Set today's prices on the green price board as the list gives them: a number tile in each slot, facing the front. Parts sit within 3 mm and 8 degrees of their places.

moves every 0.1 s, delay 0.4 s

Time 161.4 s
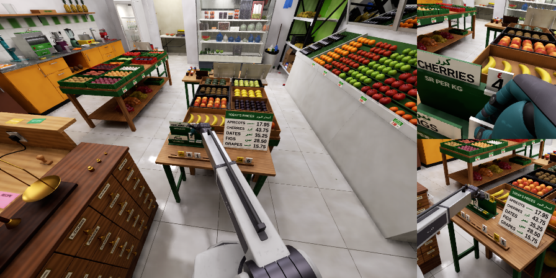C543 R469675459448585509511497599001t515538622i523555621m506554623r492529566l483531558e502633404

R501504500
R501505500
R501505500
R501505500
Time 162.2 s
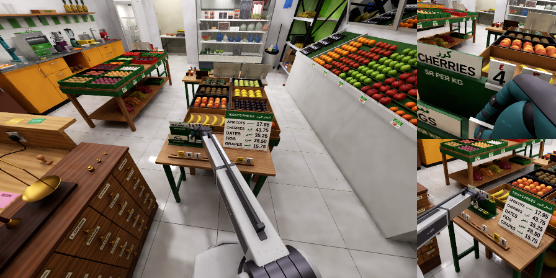C543 R469680459448585511510494599001t515538622i523554621m506554623r492529565l483531558e502638402

R501505500
hold
R501501501
hold
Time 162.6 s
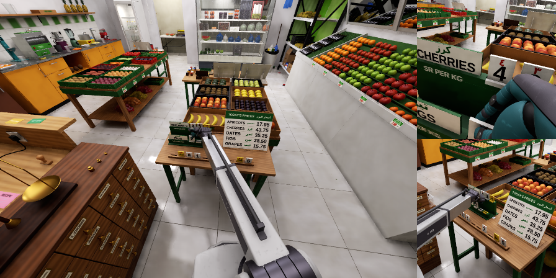C543 R469682459448585511510494599001t515538622i523554621m506554623r492529564l483531558e502640402

hold
hold
Rt500504499i500499500m500498499r500500499
Rt499500500i500501500m500499500r500500501l501500500
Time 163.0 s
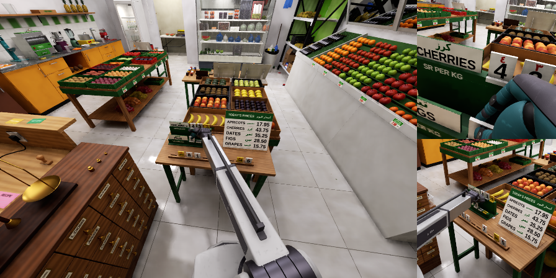C543 R469683459448585511510494599001t515538622i523554621m506554623r492529564l483531558e502641402

Rt500499500m500501500r499500500l499500500
Rr500500499l499500500
Rt500499499i500501500m500501499r500500499l500500501
Rt500499500m500502500l501500500
Rt500495500i500505501m500505500r500500501l501500501
Rt500493500i500508501m500509500r500500503l501500506
Rt500495500i500508502m500508500r500499506l500500505
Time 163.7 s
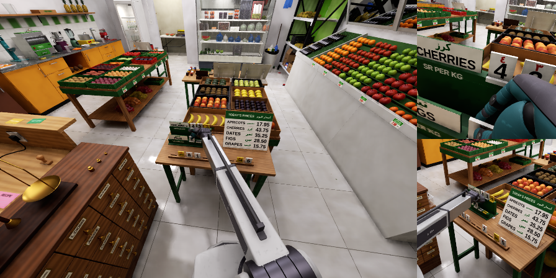C543 R469683459448585511510494599004t515536623i523555621m506555623r492529565l482530557e502641402

Rr499501509l500501509
R501495500
R501487500r499502506l500501504
R501477495l500501502
